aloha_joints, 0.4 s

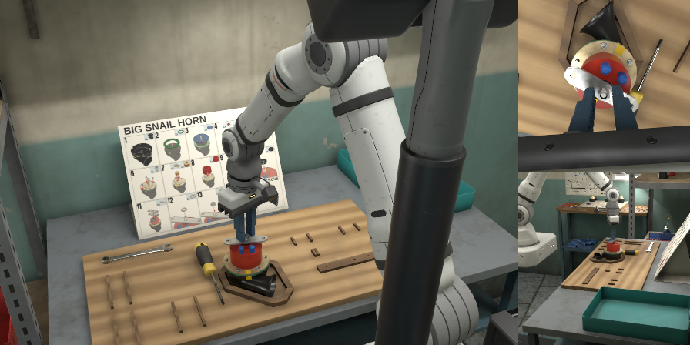R joints -15 25 114 1 41 -8, 518 124 1000, -1 1 -100, -39 92 1, 19. Torso joints 565. Base. Camera -400 420 1704, 82 -29 -50, -34 -94 -1
[-0.263, 0.445, 1.990, 0.010, 0.712, -0.142, 0.17, 0.565, 0.000, 0.000, 0.000]

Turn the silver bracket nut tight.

[-0.267, 0.446, 1.987, -0.001, 0.716, -1.111, 0.17, 0.565, 0.000, 0.000, 0.000]
